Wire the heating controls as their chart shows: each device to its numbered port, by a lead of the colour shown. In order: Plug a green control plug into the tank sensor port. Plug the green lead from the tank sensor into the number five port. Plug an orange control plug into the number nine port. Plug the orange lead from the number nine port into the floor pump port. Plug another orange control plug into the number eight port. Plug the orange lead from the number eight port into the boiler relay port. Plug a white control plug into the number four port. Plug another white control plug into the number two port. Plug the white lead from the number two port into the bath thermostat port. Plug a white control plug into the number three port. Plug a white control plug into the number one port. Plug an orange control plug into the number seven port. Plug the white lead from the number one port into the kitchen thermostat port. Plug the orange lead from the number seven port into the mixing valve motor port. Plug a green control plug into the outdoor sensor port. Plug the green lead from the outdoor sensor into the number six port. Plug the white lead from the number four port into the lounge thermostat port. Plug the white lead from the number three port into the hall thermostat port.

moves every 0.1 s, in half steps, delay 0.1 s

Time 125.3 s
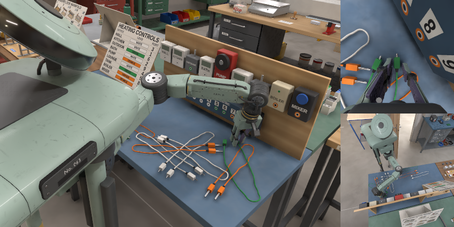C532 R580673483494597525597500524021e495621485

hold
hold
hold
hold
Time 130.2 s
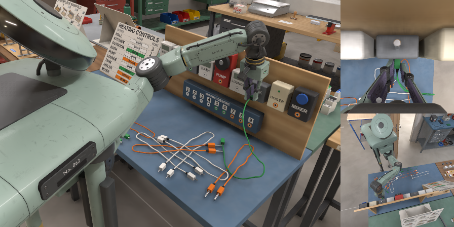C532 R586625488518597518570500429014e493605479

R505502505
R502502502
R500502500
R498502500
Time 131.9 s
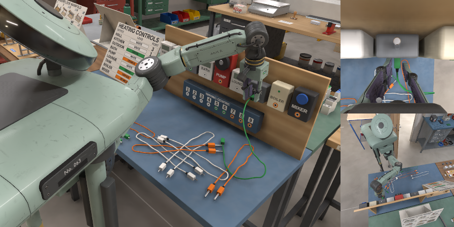C532 R585625488519596519570500429026e492605480

R473484474e475486505
R453472457e463478507
R441464447e456476508
R438466449498498500500e456480508
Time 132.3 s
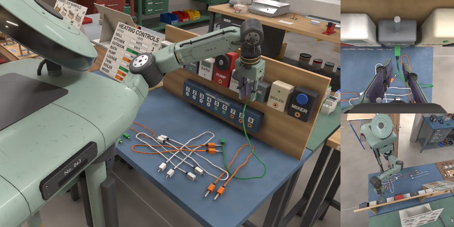C532 R578621482519596519570500429026e487602481

R450478469498488502500
R463490491498478502500
R479500505500468502500
R488504510500464502500
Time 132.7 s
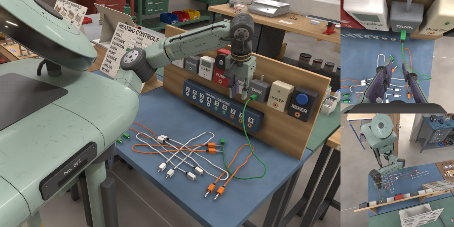C532 R569617476517596521578500437026e480599482

R494506511498462500500
R494510513498464500500
R494514513500464502500e503492494
R494522513500464502500e503494496
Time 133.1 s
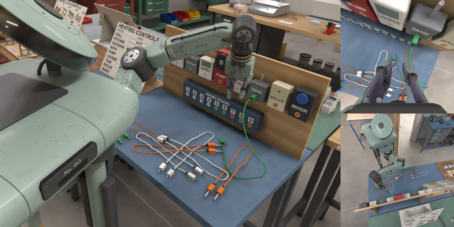C532 R567619479511597524592500461026e480598481

R496542514500468500500e497508508
R496568516500476500500e494524517
R498590512500486500500e488536525
R501598506e490544527
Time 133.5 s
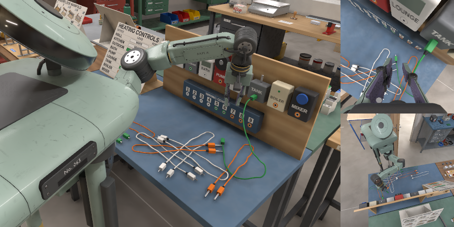C532 R566630482505597526598500481026e480599482

R502602502e490544527
R504602503
R504596503
R502586500
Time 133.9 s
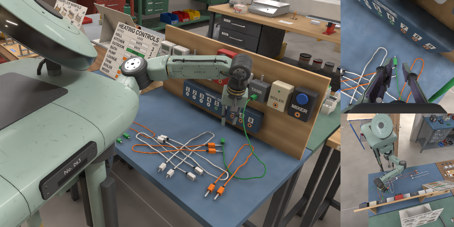C532 R567652482504597526598500482026e478609488

R500566500e496528512
R500546502e495516507
R500526502
R500514500
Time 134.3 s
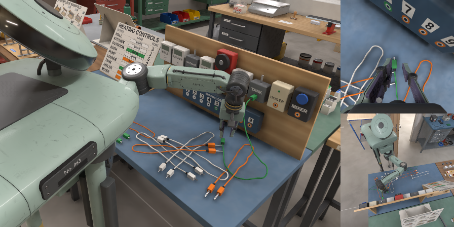C532 R567665483504597526598500482026e478615490

hold
hold
hold
hold
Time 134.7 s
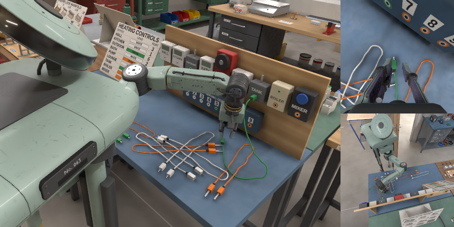C532 R567666483505597526598500482026e478616491

R498502500
R494506497500498500500
R487514494500496500500
R483520494500494500500
R486524496
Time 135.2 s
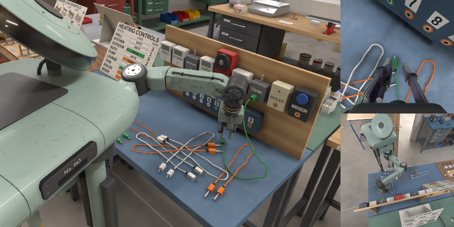C532 R566667482504597526599500483026e477617491

R492526497
R496522499
R500514500
R500508500
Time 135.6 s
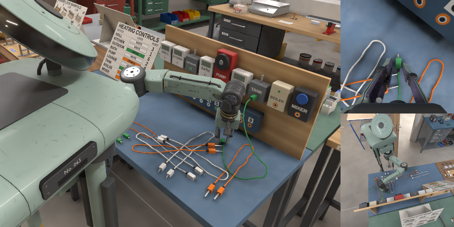C532 R564672481504597526599500485026e475619492

hold
hold
R500500500500500500474
hold
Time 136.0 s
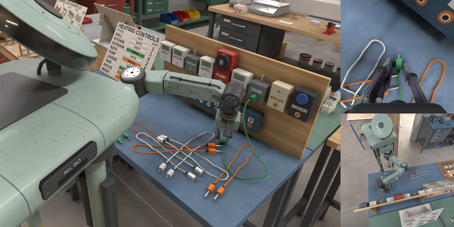C532 R564673481504597526599500485026e475620493

hold
hold
hold
hold
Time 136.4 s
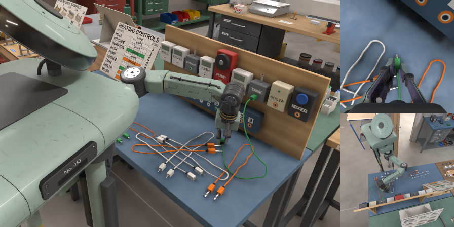C532 R564673481504597526599500485015e475620493

hold
hold
hold
hold
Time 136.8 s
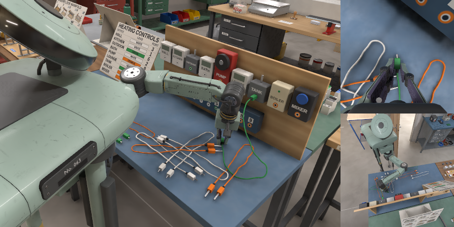C532 R564673481504597526599500485014e475620493

R500488500
R500470500
R500438500e499466490
R500410500e500452484
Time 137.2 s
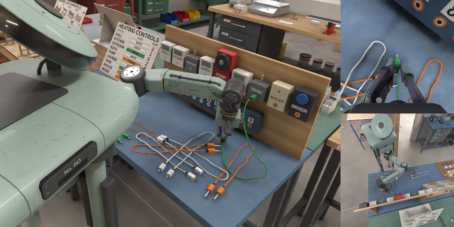C532 R564669481504597526599500485014e475619492

R500394500e503450480
R500392500e505452478
R500394500e507452477
R500392500e508452473
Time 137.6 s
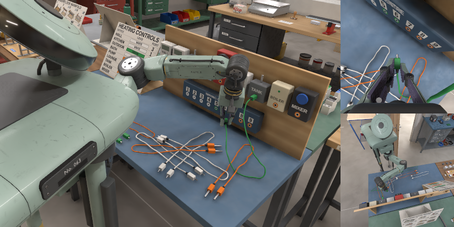C532 R564646482504597526599500485014e476609488

R498396502503502496500e501456476
R497406506507506491500e491460481
R494438515512516488500
R488476525512526486500
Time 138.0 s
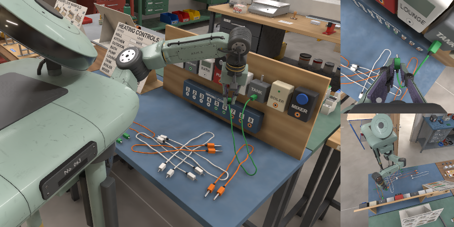C532 R563625482509595528598496481014e476599483

R486506530512532488500
R486520530513534492500
R486528528513536496500
R486530530512538498500e446534523
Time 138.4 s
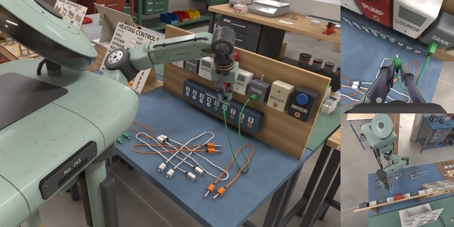C532 R560627488524591534590492458014e465602488

R483532534512536498500e447536521
R481536536512536500500e449540521
R476548545508532503500e451544519
R470560558505524507500
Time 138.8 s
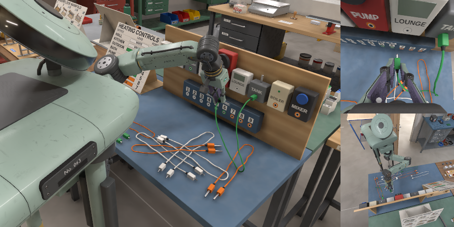C532 R557634496534588534575496434014e454610492

R467570564498512512500
R471572563490504517500
R482564554483500520500
R499550538481500520500
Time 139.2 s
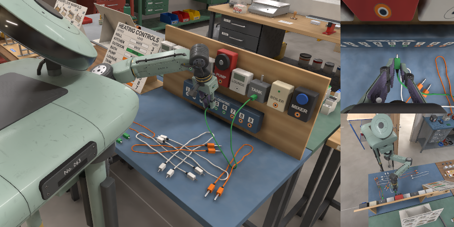C532 R550649509528592527570500428014e447620496

R509538523486500516500
R514528516490500511500e528502500
R510518512
R509512509
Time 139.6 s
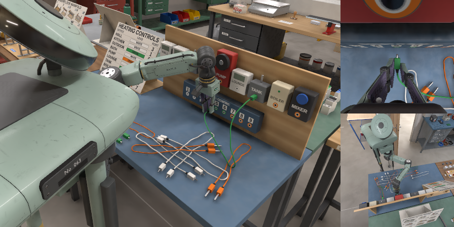C532 R552656514518597517570500428014e454623497

R505506505
R504504503
hold
R500500500
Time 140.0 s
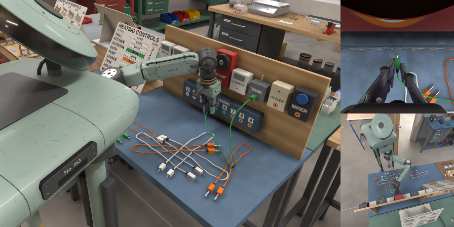C532 R553658515519597518570500428014e455624497

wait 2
R502500502
R503500505
R505500507
R507498509
R510498512
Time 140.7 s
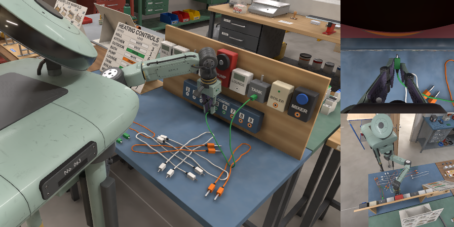C532 R554658516519597518570500428014e456624497

R512500512
R512502512
R514500514
R514502514
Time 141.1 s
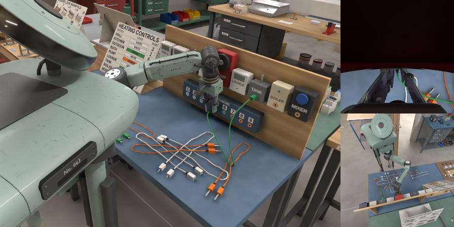C532 R556657518518597517570500428014e459624496

R512502512
R507502507
R505502505
R502502500
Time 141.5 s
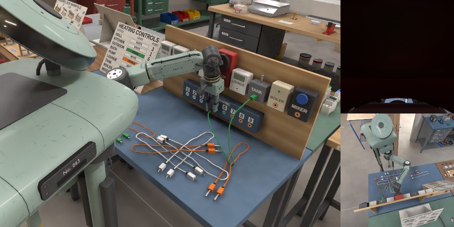C532 R557657519517597517570500428014e460624496

R498502498
hold
hold
R500500498500500502514
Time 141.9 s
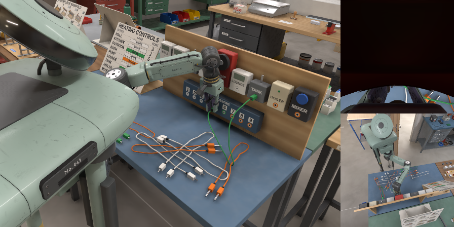C532 R556658519519597518570500428014e459624497

R500500498500500502512
hold
hold
hold
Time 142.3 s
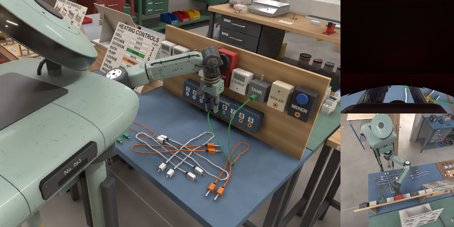C532 R556658518518597518570500428025e459624496

hold
hold
R496498497
R493492493
R480476481500502500500e480484497
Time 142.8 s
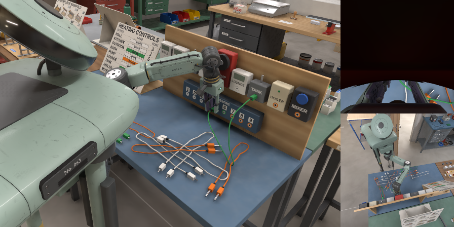C532 R556657518518597518570500428026e459624496

R470462468500508500500e468482498
R469464449500520500500e462490499
R475480436498530500500e470496500
R485500423498536500500e473510502
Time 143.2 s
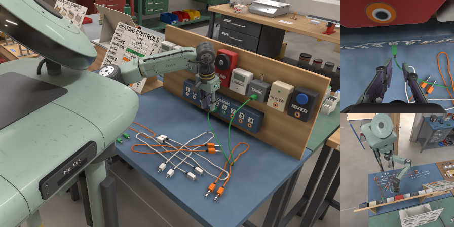C532 R550651509520597516562500422026e454621496

R494516416500538500500e487518504
R498526411500540500500e493522505
R500528413498542502500e501520504
R501528417498540502500
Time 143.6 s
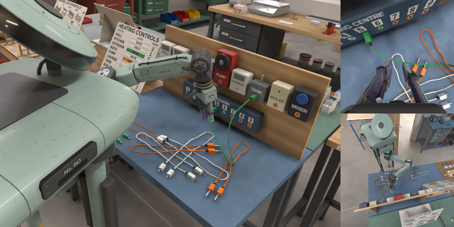C532 R549654492524596511538501408026e449624497

R503530422498540500500
R502530442498536500500
R499530465500532500500
R498528484500520500500
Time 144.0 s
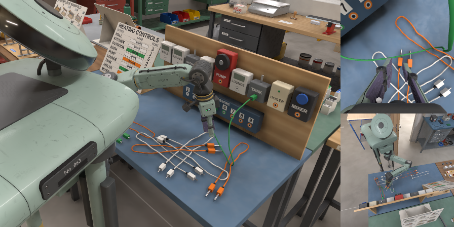C532 R549660477526597503511500401026e451629498

R501524494498508500500
R500518500
R500512502
R500506502
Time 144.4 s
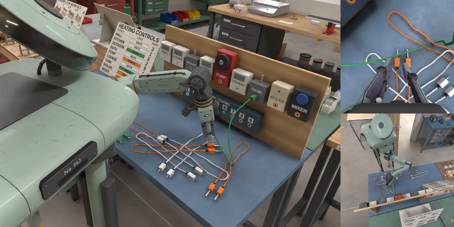C532 R549665476526597501505500400026e450634498

R500504500
hold
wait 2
R500502500500500500496
R500506500
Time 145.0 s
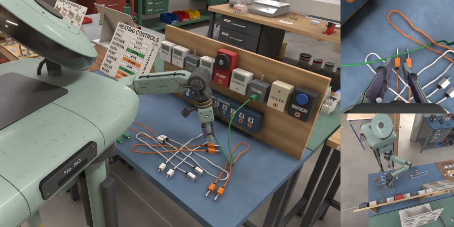C532 R549666476526597501505500400026e450634498

R498514500
R496518499500502500500e496504499
R498522500e496504499
R498522500
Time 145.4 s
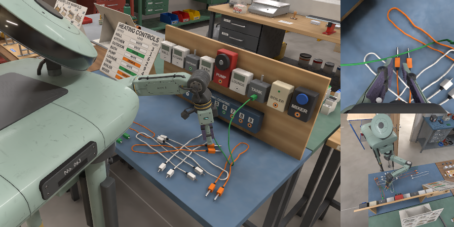C532 R549668476526597501504500400022e449635499

R500520500
R500516500
R500508500
hold
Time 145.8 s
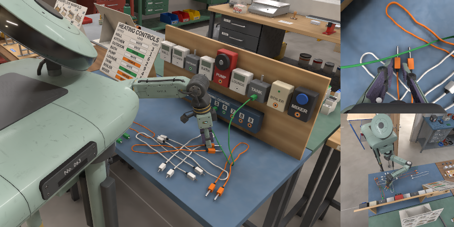C532 R549672476526596501504500400022e449637499

R500502500500500502478
hold
R500504500500500500500
hold
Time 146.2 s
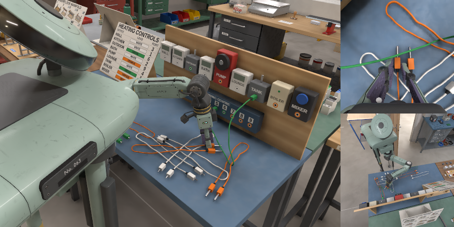C532 R549672476526597501504500400016e449637499

hold
hold
hold
hold
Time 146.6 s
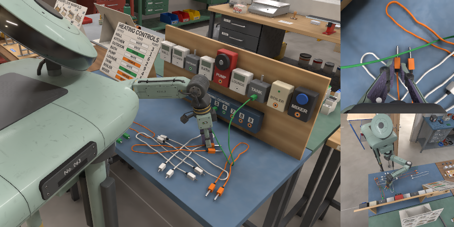C532 R549672476526597501504500400014e449637499

hold
hold
R494502499
R488500498
R476496497
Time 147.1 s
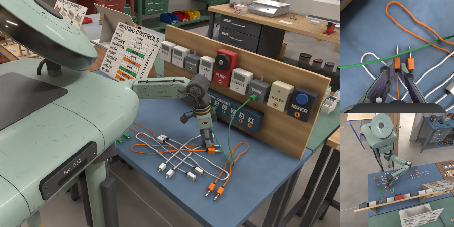C532 R548672476526597501504500400014e448637499

R470488498
R474470498
R482456499498498502500
R496446501492490501500e500472498
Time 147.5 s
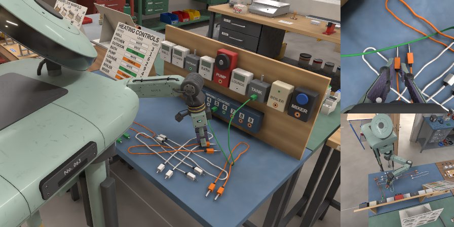C532 R543669476526596501504500400014e444637498

R509444505484480500500e506474499
R525456506478474497500e516488500
R535470507477472495500e522498501
R543480510477472495500e524502501
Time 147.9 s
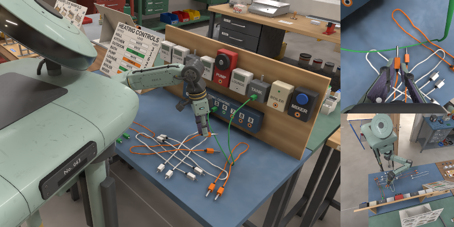C532 R545659476527596494516489402014e446632498

R547486511477470493500
R551490511475470490500
R553490509477472489500
R555492510477470489500
